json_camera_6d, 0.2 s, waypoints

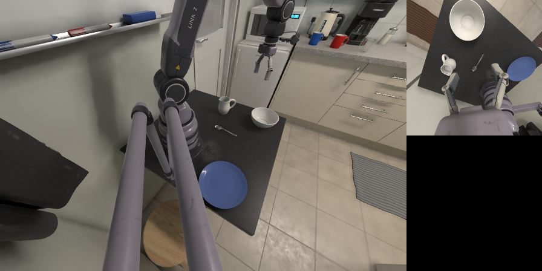R 246 -260 572, 1 70 72, 28 69 -67, 68. Camera 565, 0 -67 -75
{"arm": {"position": [0.246, -0.260, 0.572], "rotation": [0.960, -0.210, 0.184, 0.279, 0.687, -0.671], "gripper": 0.068}}

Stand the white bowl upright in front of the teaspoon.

{"arm": {"position": [0.258, -0.256, 0.618], "rotation": [0.944, -0.250, 0.215, 0.326, 0.622, -0.712], "gripper": 0.041}}
